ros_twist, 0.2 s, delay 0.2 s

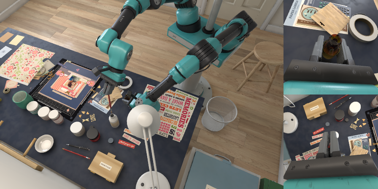R 898 29 327, 66 12 -74, 17 -99 -1, 4. L 773 -21 41, 20 -89 -42, -98 -22 -1, 32. Camera 1095 468 1030, -35 -39 -85, -71 71 -3

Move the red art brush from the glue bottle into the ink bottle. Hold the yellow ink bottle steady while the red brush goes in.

right_twist: {linear: {x: -0.124, y: -0.097, z: -0.011}, angular: {x: -0.04, y: 0.15, z: -0.02}}
right_gripper: {position: 0.000}
left_twist: {linear: {x: 0.000, y: 0.000, z: 0.000}, angular: {x: 0.00, y: 0.00, z: 0.00}}
left_gripper: {position: 0.000}
